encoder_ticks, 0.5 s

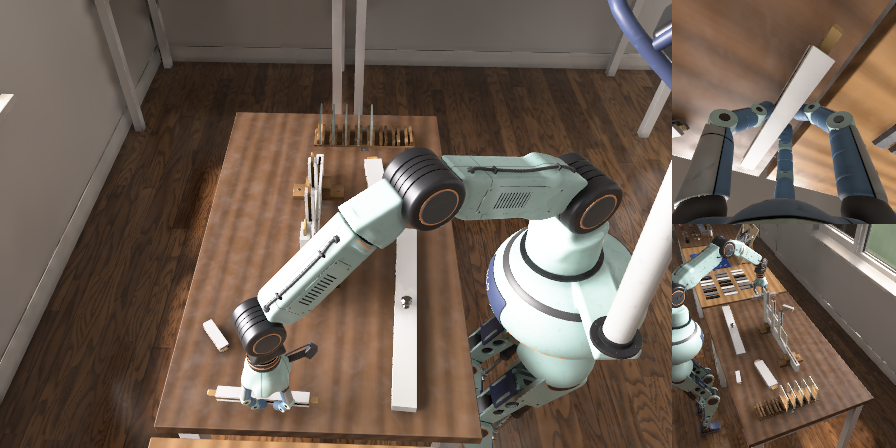R joints -26 57 67 -4 50 -59, 560 284 49, 1 0 -100, 5 100 0, 21, tips 0 -21 147, 14 10 146, -14 11 146. Torso joints 303. Base. Camera 414 805 1097, 2 -69 -72, -100 -3 0
1750,2698,2811,2008,2620,1381,21,0,-21,147,14,10,146,-14,11,146,303,0,0,2048

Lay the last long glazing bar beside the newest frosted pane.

1777,2484,3014,1910,2513,1660,7,0,-6,140,12,0,143,-11,0,142,303,0,0,2048
